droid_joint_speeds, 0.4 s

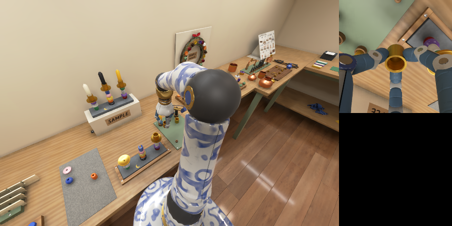R joints 71 11 50 114 -10 59 -116, 399 -167 154, 1 0 -100, -16 99 -1, 21, tips 0 -18 145, 16 10 145, -16 10 145. Torso joints 432. Base. Camera 6 102 681, 58 -44 -69, -60 -80 0

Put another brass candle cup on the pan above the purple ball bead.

[-0.09, -0.57, 0.17, 0.12, 0.49, 0.22, -0.26, 0.87, 0.000, 0.000, 0.000, 0.000, 0.000, 0.000, 0.000, 0.000, 0.000, 0.000, 0.000, 0.000, 0.000]
